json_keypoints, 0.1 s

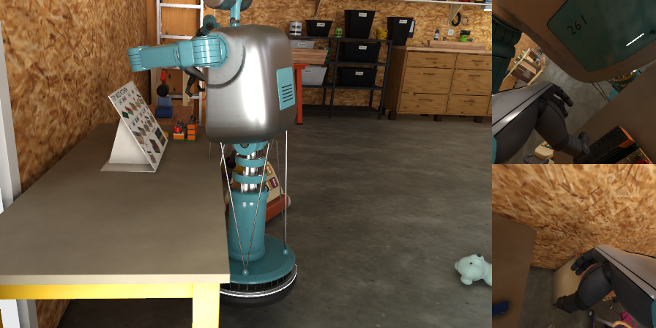R 499 -329 1038, 1 0 -100, 100 -9 1, 59, tips 15 10 125, 21 84 125, 4 83 125. L 312 -107 917, 0 0 -100, 88 47 0, 40, tips 15 -9 115, 15 -84 117, 6 -44 75. Base. Camera -650 1544 1223, 38 -87 -31, -91 -41 5
{"right": {"points": [498.3, -328.8, 1158.3, 459.7, -325.6, 1038.1, 538.3, -332.3, 1038.6], "thumb": [14.7, 9.7, 124.5], "index": [20.8, 83.8, 125.4], "middle": [4.4, 83.3, 125.0]}, "left": {"points": [311.2, -107.2, 1037.1, 338.1, -93.2, 917.2, 285.4, -121.4, 917.0], "thumb": [15.1, -9.3, 115.5], "index": [15.3, -84.4, 116.5], "middle": [6.2, -43.5, 74.8]}, "base": [0.0, 0.0, 0.000]}

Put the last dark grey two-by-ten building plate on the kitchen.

{"right": {"points": [498.5, -328.8, 1158.1, 460.0, -325.6, 1037.9, 538.3, -332.3, 1038.3], "thumb": [14.9, 9.3, 124.5], "index": [20.8, 83.6, 125.4], "middle": [4.4, 83.1, 125.0]}, "left": {"points": [309.7, -107.1, 1040.1, 335.9, -93.0, 920.1, 283.5, -121.0, 920.1], "thumb": [15.4, -9.4, 115.4], "index": [15.3, -83.5, 116.3], "middle": [6.1, -44.0, 74.8]}}
